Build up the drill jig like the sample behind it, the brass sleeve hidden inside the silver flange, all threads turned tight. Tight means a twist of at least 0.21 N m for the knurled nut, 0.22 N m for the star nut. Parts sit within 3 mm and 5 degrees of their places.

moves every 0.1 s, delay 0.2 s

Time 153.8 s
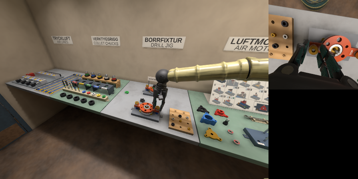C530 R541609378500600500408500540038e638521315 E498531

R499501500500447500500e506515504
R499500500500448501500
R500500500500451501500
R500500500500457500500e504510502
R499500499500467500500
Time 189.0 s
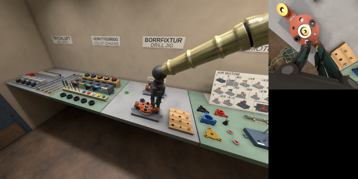C530 R537602376500600500599500516021e606482304 E498531

R554510492500516500500e527504476
R553510490500516499500e524502476
R552509490500516499500e523503477
R553509491499516499500e521503477
R553510492499515499500e520505478
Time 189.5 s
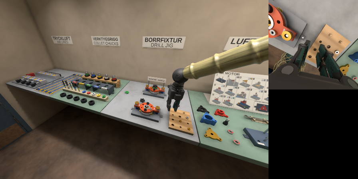C530 R565606372499600500599501489031e622484290 E498531

R551514492500512499500e519507481
R545518492500510499500e517507486
R529521495500506499500e510507497
R513521498e502505506
R502514499e498502507
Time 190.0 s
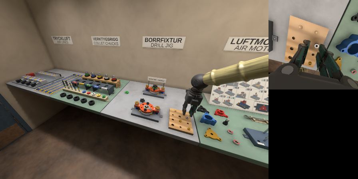C530 R591613368499600500594501467031e634488279 E498531

Re498500504
hold
R500500500
hold
hold
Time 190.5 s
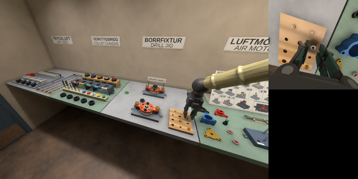C530 R593618367500600500594500466031e635489281 E498531

R499506500
R500512501500500500491
R500512501
R500506500
hold
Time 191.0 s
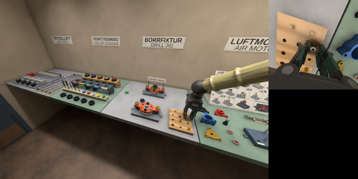C530 R593622367500600500594500466022e635490283 E498531

hold
R500500500500500500486
R500500500
hold
hold
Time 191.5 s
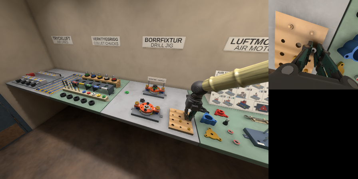C530 R593623367500600500594500466015e635490283 E498531

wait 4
R499489500
R497478501e501495488
R487467504500499500500e497492489
R475465508500497500500e489489497
R462472512500494499500e481489510
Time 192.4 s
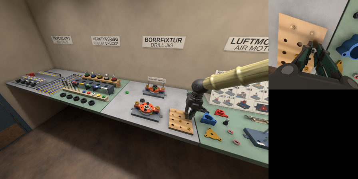C530 R593618367500600500594500466015e635489281 E498531

R454482515500492499500e478492521
R450488517500490500500
R450490517500489501500
R449490516500489501500e476498526
R449490516500488501500e477500526
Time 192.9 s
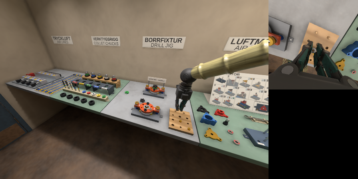C530 R570605375501600500598499480015e621483290 E498531

R449490517500488501500e475500526
R450490517500488501500e474500525
R449490516500489501500e473501525
R449490517501489501500e472502524
R450491517501490501500e470502524
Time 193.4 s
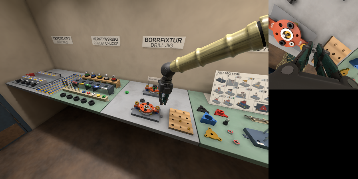C530 R546600383501600499600499499015e610482301 E498531

R451495516500491501500e469503524
R457508514500493500500e470507526
R467522511500496500500
R482528507
R495524502
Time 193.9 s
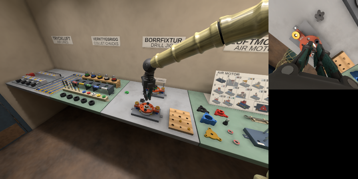C530 R520597391501600500599499516015e593484315 E498531

R500513499501500501500
R501504499
hold
hold
R500504500
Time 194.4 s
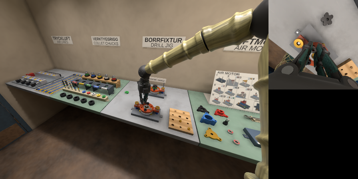C530 R515607393500600500598500518015e588487320 E498531

R499508500
R499512499
R500513499
R500514500e500506507
R500512500
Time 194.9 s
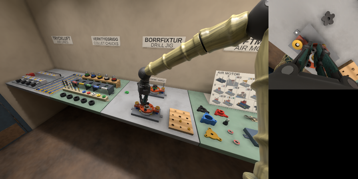C530 R515611392500600500598500518015e587488322 E498531

R500512500
R500512500
hold
hold
R500506500
R500501500
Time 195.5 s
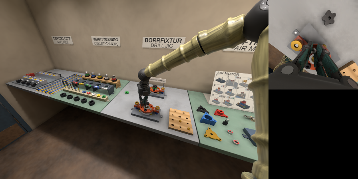C530 R515612393501600500598499518015e586489324 E498531

R500500500
R500500500500500500510
R500500500500500500506
hold
hold
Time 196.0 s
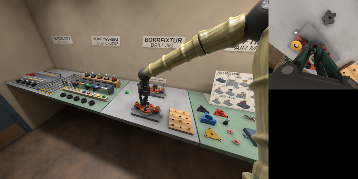C530 R515612393500600500598500518020e587489323 E498531

R500499500
R500491500
R503481498
R515477491500502500500e518491482
R530480484500505500500e528489474
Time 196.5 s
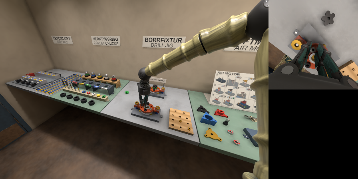C530 R515609392500600500598500518021e587488322 E498531

R541489479500508500500e531489470
R545497476500511500509e531491470
R545501475500512500500e530492470
R545501476500513499500e528493469
R546501476499513499500e526494468
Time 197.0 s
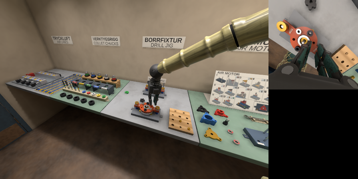C530 R534603383500600500600500504029e601483308 E498531

R546502476499513500500e525494467
R545502476500513500500e524495467
R545501475500513499500e524496466
R545503476499512499500e523499467
R544507477499511499500e521501470
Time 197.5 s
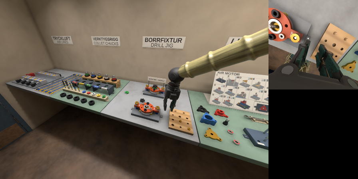C530 R558604370499600501598501480030e616480291 E498531

R537519481499508499500e516504483
R526529486500504499500e509505498
R514530493e502505509
R504524498e497504513
R500513500e496502510
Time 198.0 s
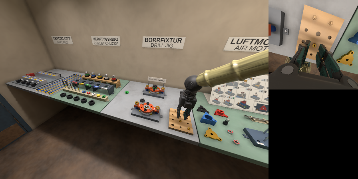C530 R577613360499600500594501467030e627481279 E498531

Re497500504
hold
hold
R499507500
R499512500500501500489
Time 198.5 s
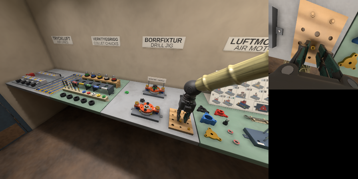C530 R577618360500600500594500467030e626482283 E498531

R499511500
R500505500500500500500
R500501499
hold
R499500500500500500481
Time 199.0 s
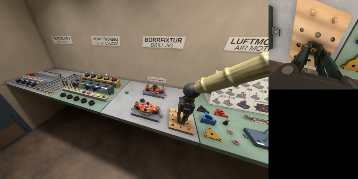C530 R577622360500600500594500466019e625483286 E498531

hold
hold
hold
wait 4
R500490500e504499493
R498479501e504497487
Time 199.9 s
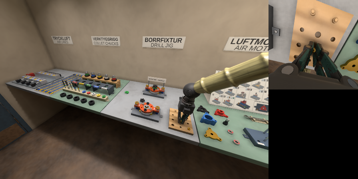C530 R577622360500600500594500466010e625483286 E498531

R489470506e497493489
R479467512500501499500e488490497
R468471519500503499500e479490509
R461479522500504500500
R459484524500504501500
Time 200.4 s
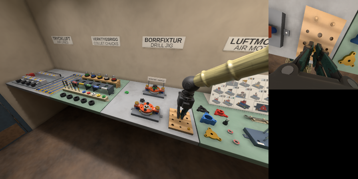C530 R573611363500600500594500466010e623480282 E498531

R458485524500504501500
R458485524500504501500e471496523
R458485524500504500500e471497522
R458486525500503500500e469498522
R459490524501503501500e469499522
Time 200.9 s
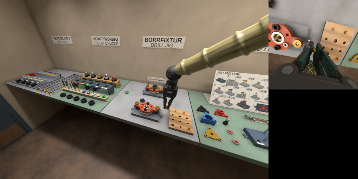C530 R551601375500600500591499458010e607476293 E498531

R464505520501502501500e472503524
R473521515e476508526
R486526509500501500500e485509521
R496522503
R501512499
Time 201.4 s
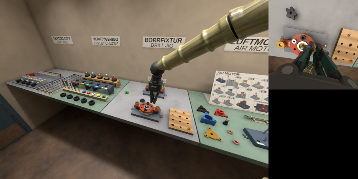C530 R532601386501600500589499455010e590476306 E498531

hold
hold
hold
R500504500
R500508500
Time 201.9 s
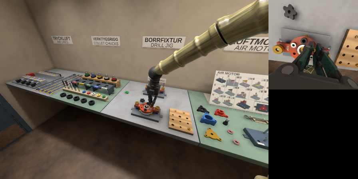C530 R531607387500600500589499454010e588478309 E498531

R499511499
R499513499
R500515500
R500516500
R500513500
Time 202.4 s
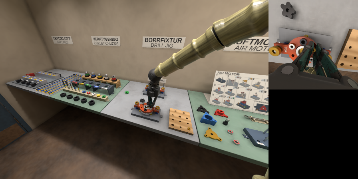C530 R531611387500600500589500454010e587479312 E498531

R500513500
hold
hold
R500507500
R500502500e505502500
R500500500e505502500
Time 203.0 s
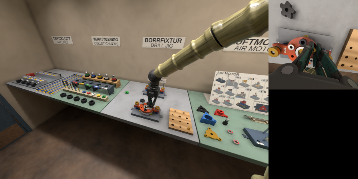C530 R531612387500600500589500454010e586480313 E498531

R500500500500500501510e502500500
R500500500500500500507e500499500
Re500499501
R499500500500500500500
R499498500
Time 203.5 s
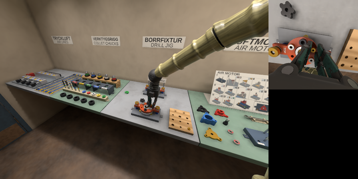C530 R531611387500600500589500454017e588480312 E498531

R500489499
R502478498
R512473490
R525475480500499500500
R535488472500498500500e533493468
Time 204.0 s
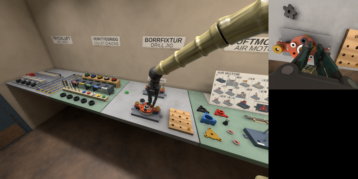C530 R531606386500600500589500454017e589478309 E498531

R540503468500497500513e536498470
R542512467499497500500e535501472
R542512466499496499500e534502471
R542511466500496499500e533503470
R542512466500496500500e533504468
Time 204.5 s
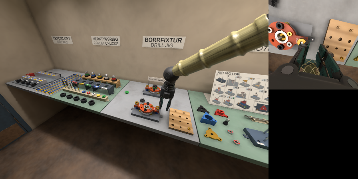C530 R551604371499600500591501458030e606475293 E498531

R543512466500497500500e532505467
R541512468499497499500e529506468
R530509475e520505477
R519507484499499499500
R514505489500499499500
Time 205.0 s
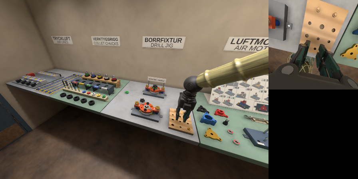C530 R573610353499600500593501464030e624478276 E498531

R513505490500499499500
R513506488499499499500e487488493
R513507489e462473498
R510510492500499499500e462476504
R507513493e481490506
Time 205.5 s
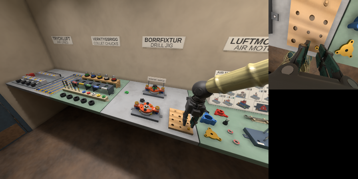C530 R581614347500600500594500465030e626477269 E498531

R506510496500500500500e495498504
hold
hold
hold
hold
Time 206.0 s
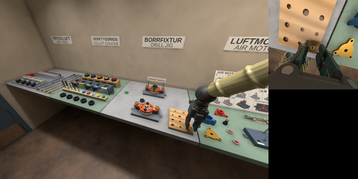C530 R585618344500600500594500466030e617472270 E498531

hold
R500500500
hold
R500501501
hold
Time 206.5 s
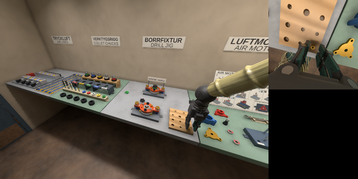C530 R585618345500600500594500466030e617471270 E498531

R499500500
hold
R499505500
R500513501500500500488
R500513501
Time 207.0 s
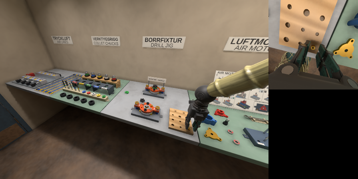C530 R585618345500600500594500466030e617472271 E498531

R499507500
hold
R500500499
R500500500500500500482
hold
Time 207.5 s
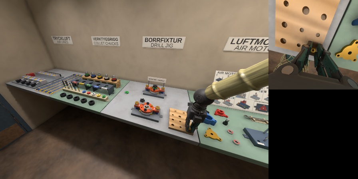C530 R585622345500600500594500466018e616472275 E498531

hold
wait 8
R499499500
hold
hold
R500490500
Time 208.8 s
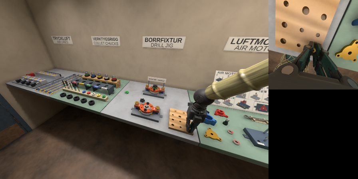C530 R584622345500600500594500466010e615472275 E498531

R499481500
R496478501
R493481503
R491483505e471483496
R491483504e442472501
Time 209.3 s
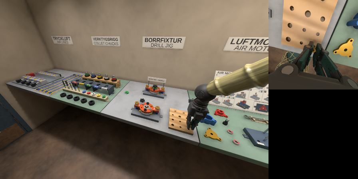C530 R584615345500600500594500466010e616471270 E498531

R486483507500501500500e435473504
R472485514e450484510
R462490521500502500500e465494517
R457494524500502500500
R454495525501503501500
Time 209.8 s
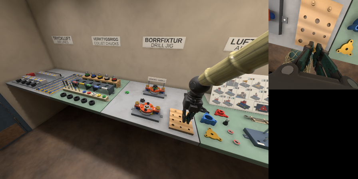C530 R574607350500600500594499465010e592460271 E498531

R454495524501503501500
R455496524500503501500
R455496524500503501500
R454496524500503500500e474504521
R454495524
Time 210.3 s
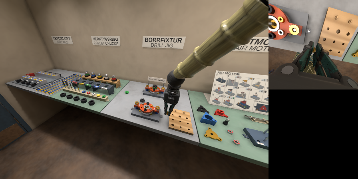C530 R550604363500600499592499460010e574460282 E498531

R455495525501502501500
R455496525501503501500
R455497524500503501500
R456500523500502500500
R462504521
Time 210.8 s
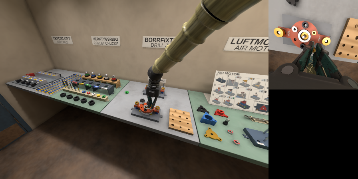C530 R523602377500600499589499455010e555464295 E498531

R476511513501501501500
R490514505
R498509501
hold
hold
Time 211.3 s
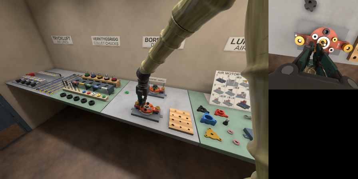C530 R511606383500600500589500454010e546468301 E498531

hold
R500504500
R499508500
R499512499
R500513499e500505508
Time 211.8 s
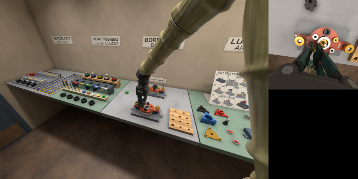C530 R511608383500600500589500454010e546468302 E498531

R500517499e499507510
R500522500e497509512
R499522500e496509512
hold
hold
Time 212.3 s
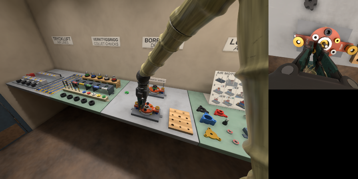C530 R511610384499600501589501454012e546469305 E498531

hold
R500507500
R500499500
R500491500
R500485499
